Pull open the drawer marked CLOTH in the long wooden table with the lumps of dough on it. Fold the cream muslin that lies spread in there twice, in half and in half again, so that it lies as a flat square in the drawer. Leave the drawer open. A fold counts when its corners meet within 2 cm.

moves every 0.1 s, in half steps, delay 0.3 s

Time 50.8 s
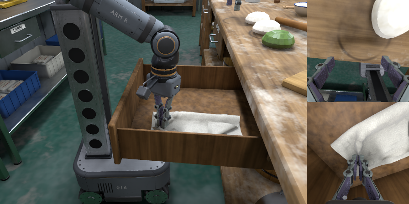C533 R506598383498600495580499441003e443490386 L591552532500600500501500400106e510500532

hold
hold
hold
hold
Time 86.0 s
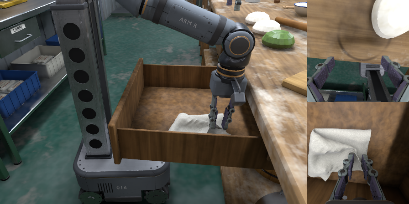C533 R545596378495600501600505496020e476501391 L591552532500600500501500400106e510501532

R476432491499504496506
R446428484499508496500
R421432475500510494500
R409442472501512496500
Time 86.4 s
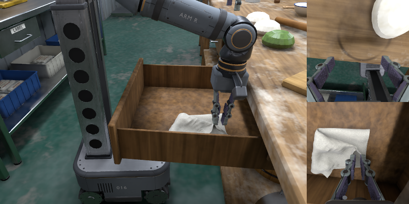C533 R544589378496600500600504496011e472499387 L591552532500600500501500400106e510501532

R419456477501510496500
R439470486501508497500
R467482494 L501500502
R485492499
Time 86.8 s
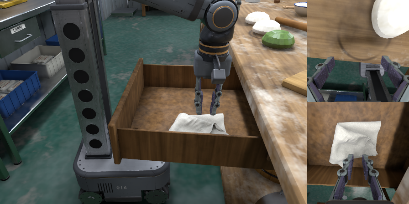C533 R528578373500600499599500489022e458484371 L591552532500600500501500400106e510500532

hold
hold
hold
R499498503500508500500
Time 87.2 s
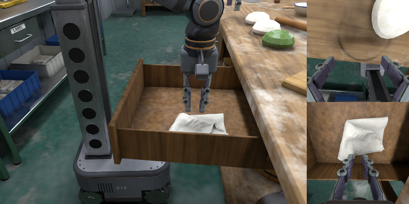C533 R526577372500600500599500487022e456478366 L591552532500600500501500400106e510500532

R501500502500518500500
R503504503500532500500
R504506505500540500500
R504508505500544500500
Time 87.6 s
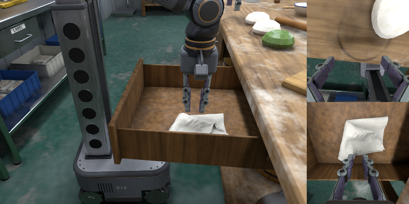C533 R526577372500600500598500481022e456478366 L591552532500600500501500400106e510500532

R506506506500546500500
R506506506500546500500
R506506506500546500500
R504508505500546500500
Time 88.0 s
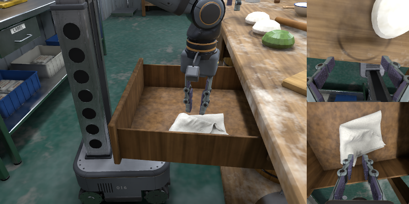C533 R527578373500600500589500455022e456481369 L591552532500600500501500400106e510500532

R506508504499548498500
R504508505500548500500
R506506506500546500500
R506506506500546500500
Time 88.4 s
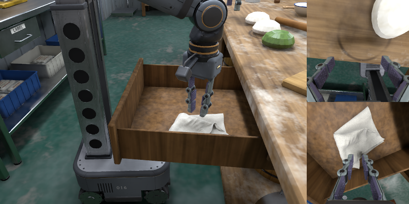C533 R528580374500600500575500434022e457484371 L591552532500600500501500400106e510500532

R506508506500546500500
R504508505500546500500
R504506505500546500500
R504506505500546500500
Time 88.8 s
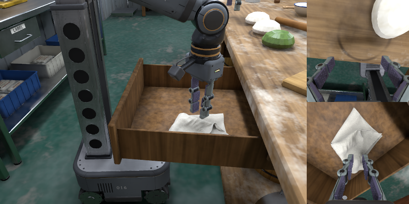C533 R530582375500600500553500415022e457487374 L591552532500600500501500400106e510500532

R506506504500546500500
R506508506500546500500
R506508506499548498500
R506508506499548498500
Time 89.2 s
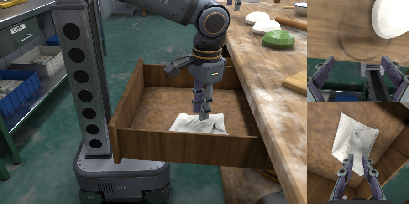C533 R531583375500600500527501404022e458489376 L591552532500600500501500400106e510500532

R504506505500546500500
R504506505500546500500
R506506504500546500497
R506508506500546500497
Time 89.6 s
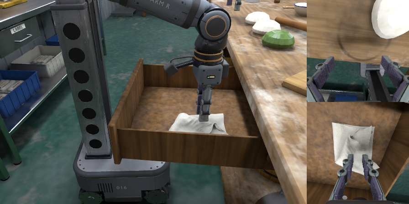C533 R532585376500600500498500400022e459491378 L591552532500600500501500400106e510500532

R506508506500546500500
R504508507500546500500
R506506504500546500500
R506506504500546500500
